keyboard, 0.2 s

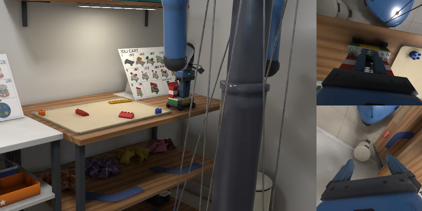R 458 372 1885, 0 100 0, -100 0 -1, 94. L 150 411 1877, 0 100 1, -71 0 -71, 25. Base. Camera 487, 1 25 97, 100 -4 0

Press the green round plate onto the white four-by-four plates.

L> x25
